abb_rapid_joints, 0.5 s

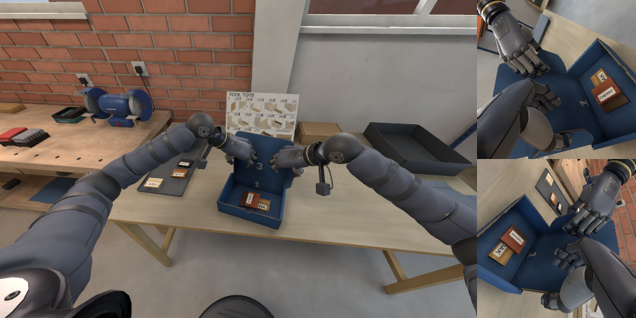R joints 64 39 -61 111 67 -66 -23, 539 -68 195, 37 -6 -93, 17 99 0, 52, tips 14 9 124, 21 75 125, 4 76 125, -13 76 122, -27 78 109. L joints 60 39 -53 105 76 -69 -41, 550 92 195, 38 1 -93, -2 100 0, 51, tips 15 -10 125, 21 -76 125, 4 -76 125, -12 -76 122, -28 -78 109. Torso joints 719. Base. Head 11 43. Camera 131 17 616, 72 14 -68, 20 -98 0
T_ROB_R: MoveAbsJ [64.2,39.3,-61.0,110.7,67.5,-65.6,-23.4], vmax, fine, tool0;
T_ROB_R: g_MoveTo 51.7;
T_ROB_R: Set_thumb [14.3,8.9,124.3];
T_ROB_R: Set_index [20.8,75.4,125.1];
T_ROB_R: Set_middle [4.0,75.8,124.8];
T_ROB_R: Set_ring [-12.5,75.6,121.9];
T_ROB_R: Set_little [-27.2,77.8,109.4];
T_ROB_L: MoveAbsJ [59.9,39.5,-53.1,105.5,76.1,-69.0,-41.2], vmax, fine, tool0;
T_ROB_L: g_MoveTo 50.5;
T_ROB_L: Set_thumb [15.0,-10.2,124.7];
T_ROB_L: Set_index [20.9,-75.9,125.1];
T_ROB_L: Set_middle [4.2,-75.5,125.2];
T_ROB_L: Set_ring [-12.4,-76.4,121.6];
T_ROB_L: Set_little [-27.7,-78.4,109.3];
Set_torso [719.2];
Set_base [0.0,0.0,0.0];
Set_head [11.5,43.1];

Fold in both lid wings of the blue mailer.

T_ROB_R: MoveAbsJ [63.8,40.7,-60.6,111.8,68.0,-65.5,-23.7], vmax, fine, tool0;
T_ROB_R: g_MoveTo 63.8;
T_ROB_R: Set_thumb [14.9,7.8,123.8];
T_ROB_R: Set_index [20.7,85.4,125.1];
T_ROB_R: Set_middle [4.0,85.8,124.8];
T_ROB_R: Set_ring [-12.5,85.5,121.9];
T_ROB_R: Set_little [-27.2,87.4,109.3];
T_ROB_L: MoveAbsJ [59.4,40.7,-52.7,106.3,76.8,-69.0,-41.5], vmax, fine, tool0;
T_ROB_L: g_MoveTo 65.6;
T_ROB_L: Set_thumb [14.9,-4.6,123.9];
T_ROB_L: Set_index [20.9,-85.4,125.0];
T_ROB_L: Set_middle [4.2,-85.0,125.1];
T_ROB_L: Set_ring [-12.4,-85.9,121.6];
T_ROB_L: Set_little [-27.8,-87.8,109.4];
Set_base [0.1,0.0,0.0];
